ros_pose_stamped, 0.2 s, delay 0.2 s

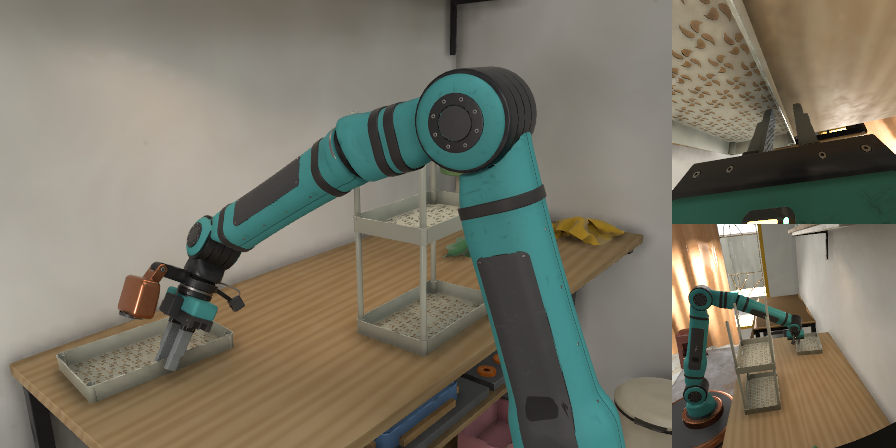R 757 69 27, 14 51 -85, -96 27 0, 27. Base. Camera -16 685 518, 53 -81 -26, -84 -54 -4
pose: {position: {x: 0.7570, y: 0.0694, z: 0.0271}, orientation: {x: -0.582, y: 0.765, z: 0.166, w: 0.218}}
gripper: {position: 0.0266}
base: {forward: 0.0000, left: 0.0000, turn_left: 0.000}

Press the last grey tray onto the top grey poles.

pose: {position: {x: 0.7581, y: 0.0711, z: 0.0240}, orientation: {x: -0.582, y: 0.765, z: 0.166, w: 0.218}}
gripper: {position: 0.0000}
base: {forward: -0.0001, left: -0.0002, turn_left: 0.000}
